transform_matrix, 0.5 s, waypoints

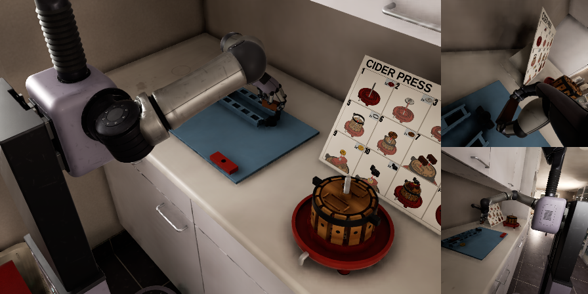R 558 -66 105, 18 8 -98, 22 -98 -4, 46, tips 12 9 105, 20 67 105, 6 68 105, -9 36 47. Base. Camera -233 -891 868, 46 63 -63, 78 -63 -7
matrix: 0.959 0.217 0.181 0.558 0.206 -0.975 0.079 -0.066 0.193 -0.038 -0.980 0.105; gripper: 0.046; thumb: 0.012 0.009 0.105; index: 0.020 0.067 0.105; middle: 0.006 0.068 0.105; ring: -0.009 0.036 0.047
base: 0.000 0.000 0.000

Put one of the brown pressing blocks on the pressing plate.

matrix: 0.991 0.107 0.084 0.493 0.099 -0.990 0.097 -0.263 0.094 -0.088 -0.992 0.168; gripper: 0.031; thumb: 0.013 0.022 0.103; index: 0.020 0.061 0.104; middle: 0.005 0.063 0.104
